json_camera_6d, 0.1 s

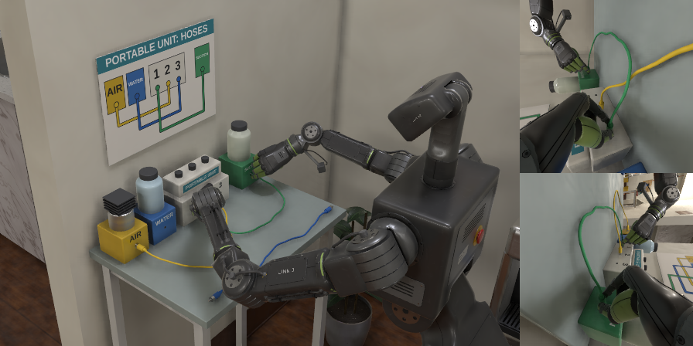R -11 5 2028, -60 35 72, -59 40 -70, 1, tips 15 35 124, 16 57 126, 7 45 62, -10 43 56, -22 42 51. L -174 110 1848, -59 32 74, -64 36 -68, 0, tips 12 -36 125, 17 -58 127, 7 -46 63, -10 -43 56, -22 -42 51. Base. Camera 1935, 1 -86 -51
{"right": {"position": [-0.011, 0.005, 2.028], "rotation": [0.532, 0.846, 0.036, -0.592, 0.403, -0.698], "gripper": 0.001, "thumb": [0.015, 0.035, 0.124], "index": [0.016, 0.057, 0.126], "middle": [0.007, 0.045, 0.062], "ring": [-0.010, 0.043, 0.056], "little": [-0.022, 0.042, 0.051]}, "left": {"position": [-0.174, 0.110, 1.848], "rotation": [0.485, 0.874, 0.009, -0.642, 0.363, -0.675], "gripper": 0.000, "thumb": [0.012, -0.036, 0.125], "index": [0.017, -0.058, 0.127], "middle": [0.007, -0.046, 0.063], "ring": [-0.010, -0.043, 0.056], "little": [-0.022, -0.042, 0.051]}, "base": [0.000, 0.000, 0.000]}

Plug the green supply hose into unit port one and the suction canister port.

{"right": {"position": [-0.010, 0.005, 2.027], "rotation": [0.532, 0.846, 0.037, -0.591, 0.403, -0.698], "gripper": 0.000, "thumb": [0.012, 0.045, 0.120], "index": [0.018, 0.043, 0.121], "middle": [0.007, 0.045, 0.062], "ring": [-0.010, 0.043, 0.056], "little": [-0.021, 0.041, 0.051]}, "left": {"position": [-0.173, 0.110, 1.848], "rotation": [0.484, 0.875, 0.008, -0.644, 0.362, -0.674], "gripper": 0.000, "thumb": [0.015, -0.064, 0.113], "index": [0.021, -0.030, 0.114], "middle": [0.007, -0.045, 0.063], "ring": [-0.010, -0.043, 0.056], "little": [-0.022, -0.042, 0.051]}, "base": [0.000, 0.000, 0.000]}
